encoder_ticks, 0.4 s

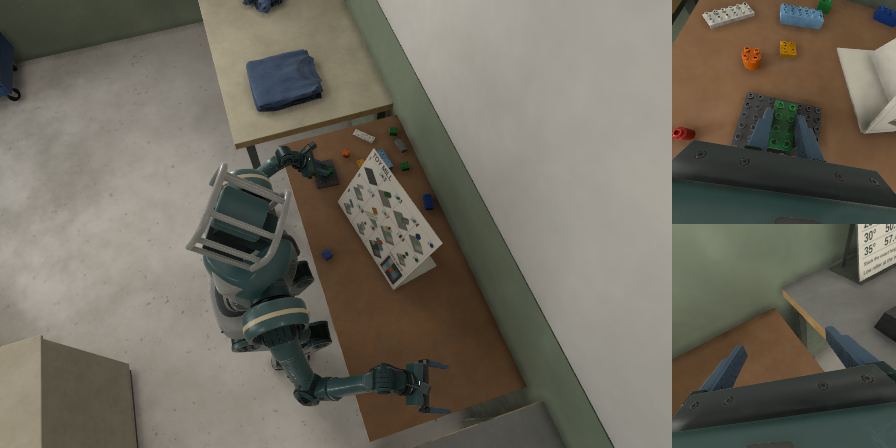R joints 2 27 33 124 -157 76 6, 455 -504 189, 81 -33 -48, -37 -93 1, 110. L joints -26 22 35 127 -134 68 -15, 365 418 38, 71 -4 -71, -5 -100 0, 30. Torso joints 355. Base. Camera 147 -514 1503, 12 42 -90, 95 -30 -2
2074,2353,2426,3464,264,2917,2112,110,1756,2297,2444,3497,521,2827,1877,30,355,0,0,2048

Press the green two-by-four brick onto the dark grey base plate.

2074,2353,2426,3464,264,2917,2112,110,1755,2293,2440,3490,519,2818,1871,0,355,0,0,2048
